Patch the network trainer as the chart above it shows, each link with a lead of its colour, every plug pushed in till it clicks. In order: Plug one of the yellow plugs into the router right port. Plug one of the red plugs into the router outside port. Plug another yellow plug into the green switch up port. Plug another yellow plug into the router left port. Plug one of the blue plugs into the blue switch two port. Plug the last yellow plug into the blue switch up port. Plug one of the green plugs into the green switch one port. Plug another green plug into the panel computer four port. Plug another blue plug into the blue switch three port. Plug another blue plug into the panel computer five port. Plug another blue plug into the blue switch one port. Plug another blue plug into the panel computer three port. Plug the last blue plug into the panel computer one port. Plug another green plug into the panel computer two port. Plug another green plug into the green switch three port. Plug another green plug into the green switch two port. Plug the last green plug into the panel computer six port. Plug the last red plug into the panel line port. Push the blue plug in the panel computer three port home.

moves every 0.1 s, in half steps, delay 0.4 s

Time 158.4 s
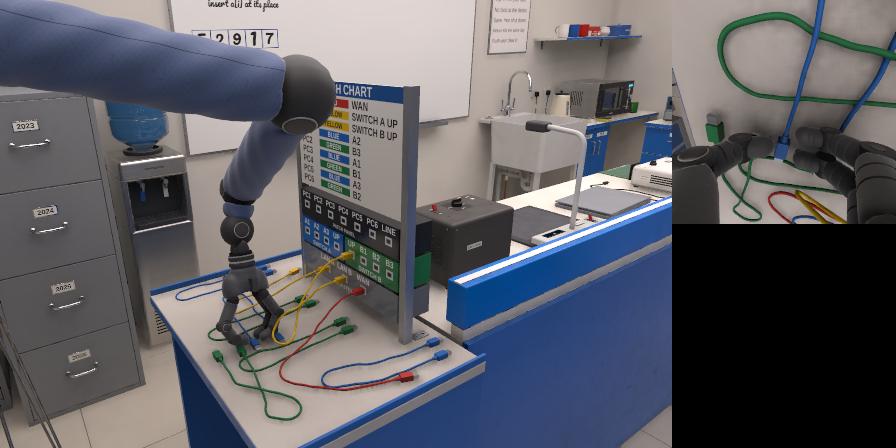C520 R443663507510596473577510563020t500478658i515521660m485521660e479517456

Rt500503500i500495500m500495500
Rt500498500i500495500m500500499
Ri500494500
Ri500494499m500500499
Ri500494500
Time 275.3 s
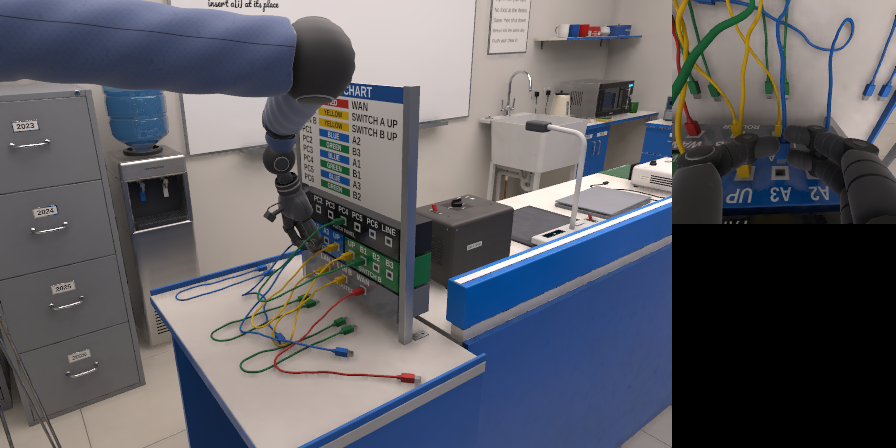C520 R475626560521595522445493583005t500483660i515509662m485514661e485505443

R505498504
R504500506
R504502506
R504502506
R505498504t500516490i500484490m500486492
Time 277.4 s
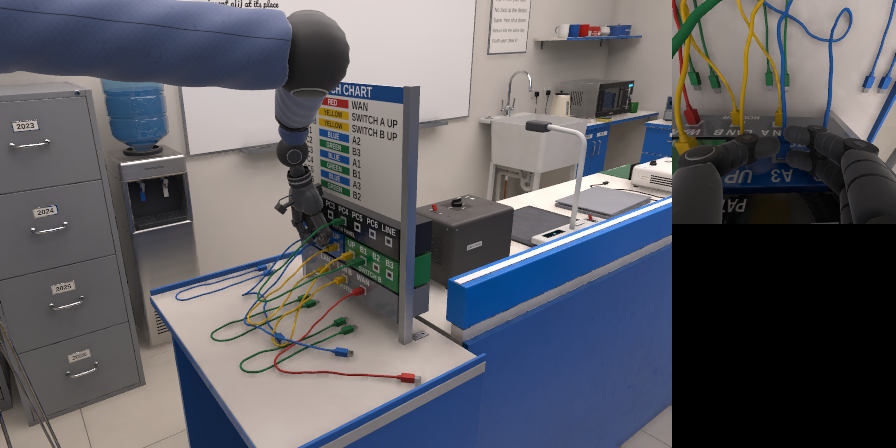C520 R480624563518596520445493583005t500484660i515509662m485514661e484503446

hold
R516502512
R520502514
hold
R518502513
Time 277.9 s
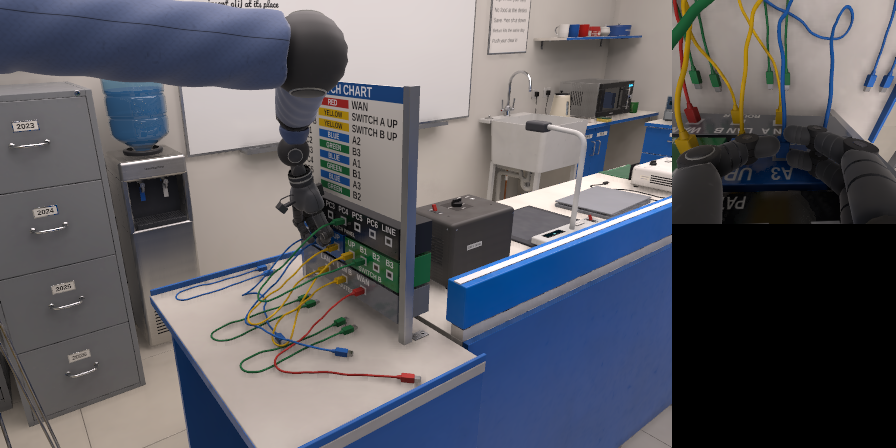C520 R481624563518597519445494583005t500484660i515509662m485514661e484503447

R510502507
R499502502
R493502496
R489502495
R493502496
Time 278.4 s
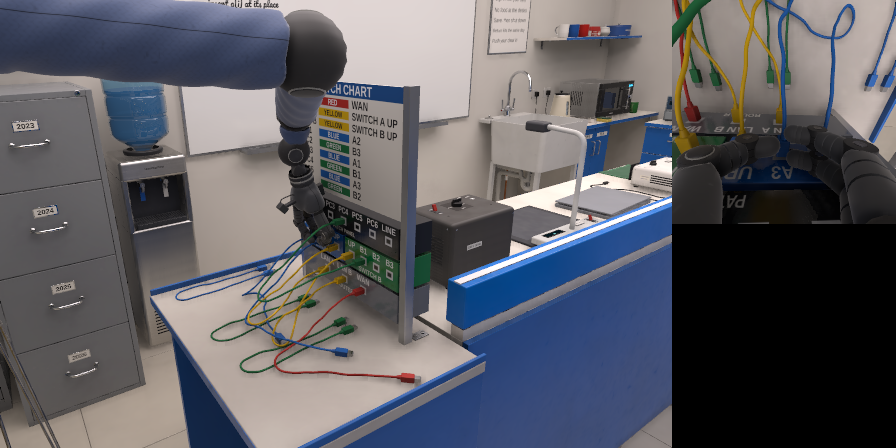C520 R481624563518597519445494583005t500484659i515509663m485514661e484503448

R496502500
R497502501
hold
Ri500479486m500482489
hold
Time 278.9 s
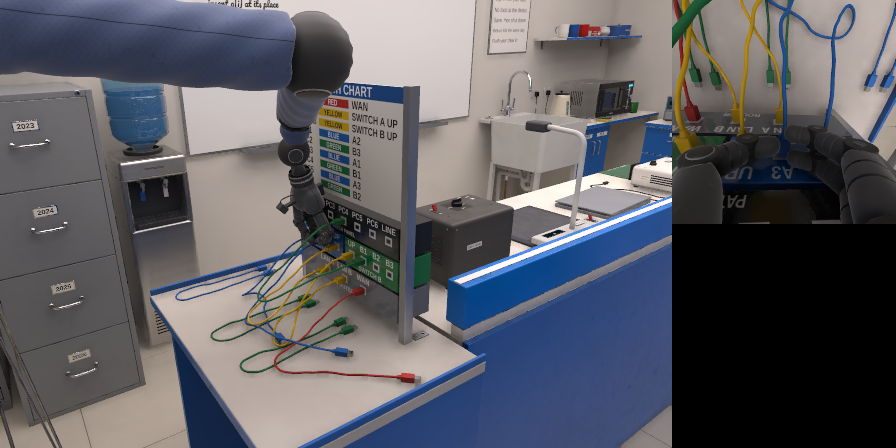C520 R481624563518596520444494583005t500484659i515509663m485514662e485503446

R497498501500500500500
hold
hold
hold
R497496501500500500500
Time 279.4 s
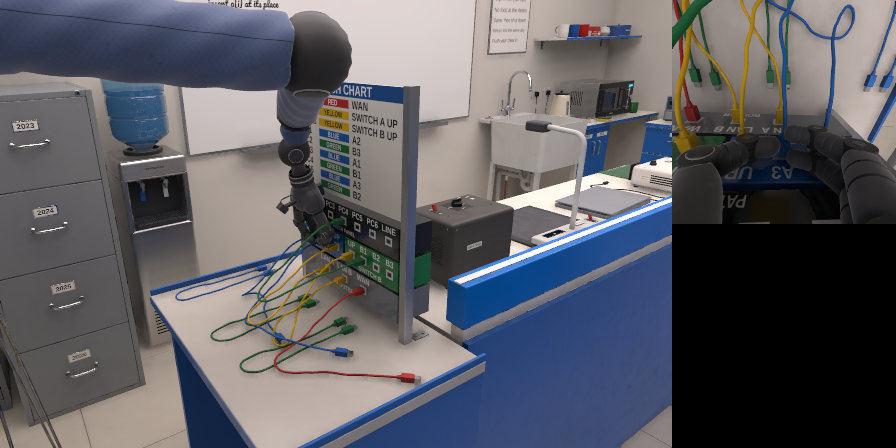C520 R481624563518596520444494583005t500484659i515509663m485514662e485503446

hold
hold
hold
hold
Rt500518488i500483488m500485490
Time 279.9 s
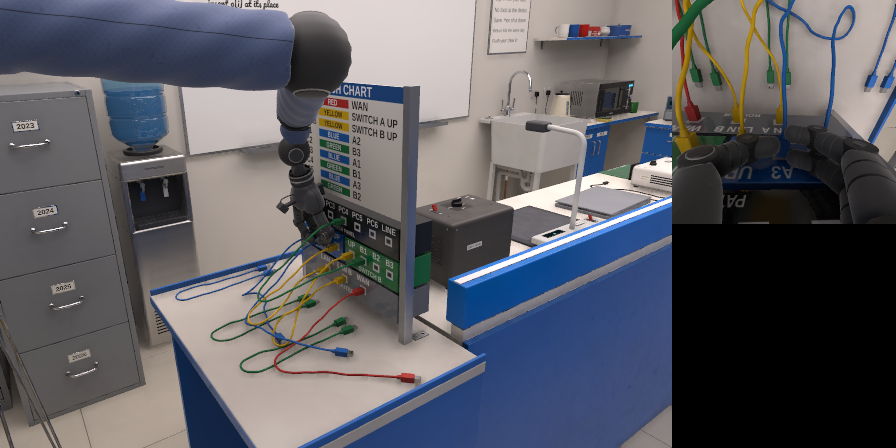C520 R481624563518597519444494583005t500484659i515509663m485514662e484503447

Rt500507495i500496493m500495495
Rt500495500i500509497m500505498
Rt500492501i500513497m500508498
R496498500t500491501i500513499m500509499
Rt500495499i500507500m500505500
Rt500498500m500502501
R498498499t500499500
hold
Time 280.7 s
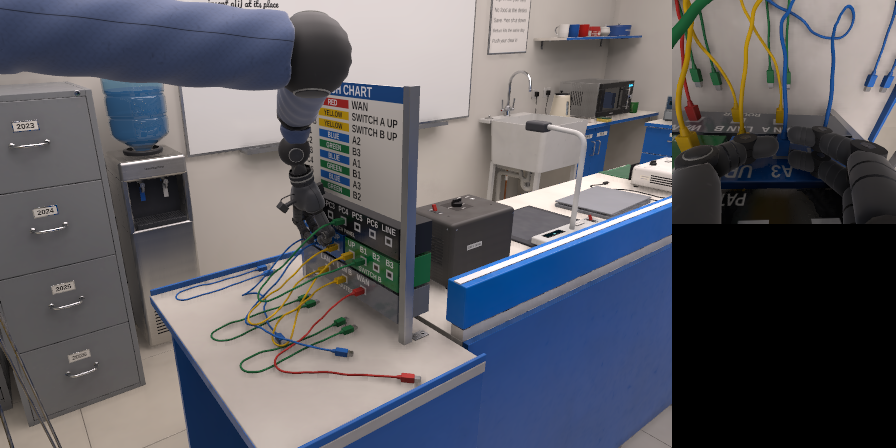C520 R481624563518597519444494583014t500480659i515516660m485518659e484503447

hold
R495500497
R491498496502500501500
R480492490504500502500
R467482482
R450472469t500501500
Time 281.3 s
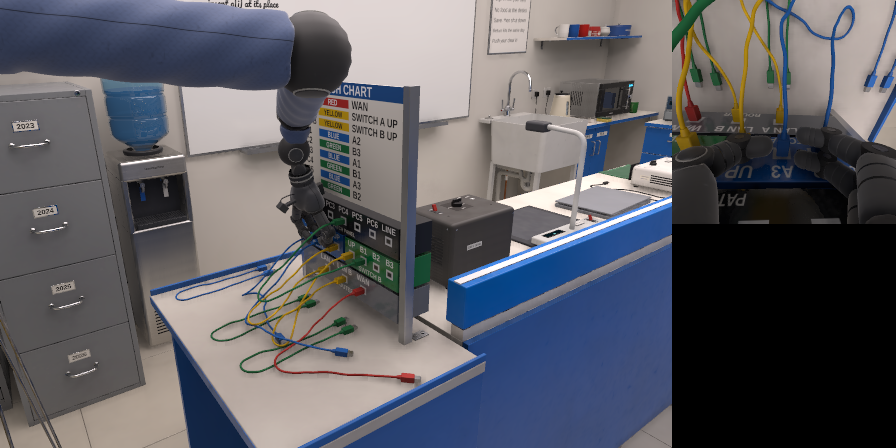C520 R481624563518597519444494583024t500476658i515523660m485523660e484503447

R437464460
R423458453498504499500e507482481
R413454446497508501500e505472489
R407454444496512503500
R407456439496516503500
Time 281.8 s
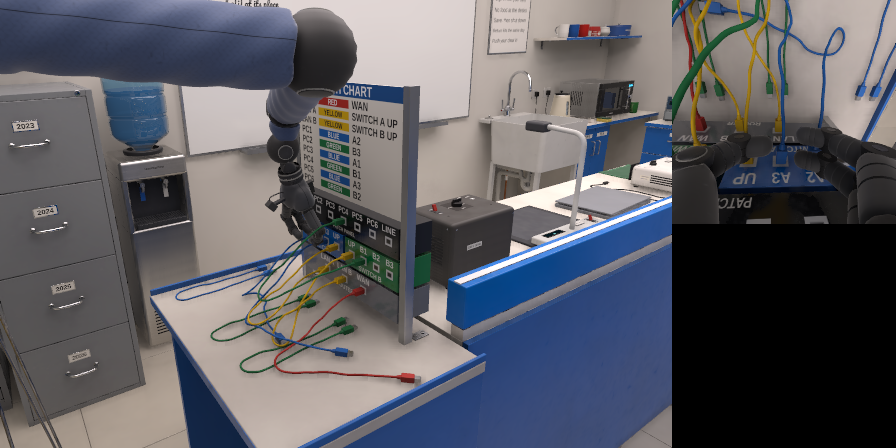C520 R473620558517596521444492583024t500476659i515523660m485523660e486502442

R408458437494518504500
R410462434494520504500e498474513
R413464428494524504500
R419470420492524503500
R445486413492526503500e490384524
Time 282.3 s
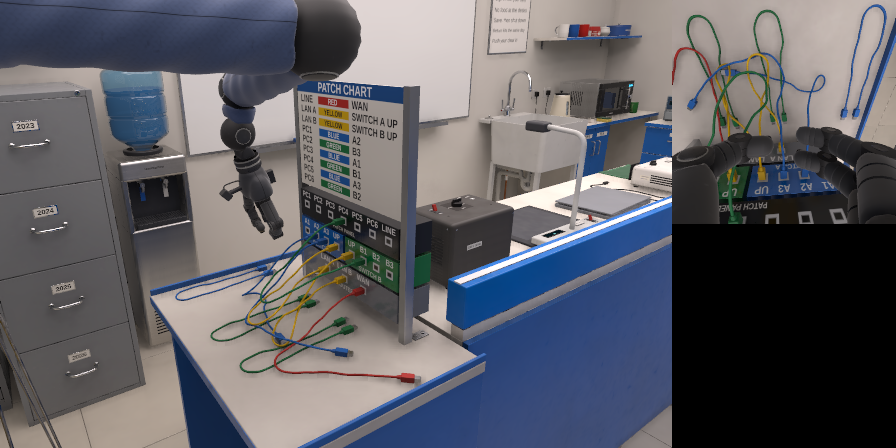C520 R450608542518597518453493588024t500476659i515523660m485523660e487496438

R482510404493526501500e498390499
R521530406492530503500e509450458
R556550422492528503500e520516427
R583560445493526501500e519542425
R590558462496526500500e515538438
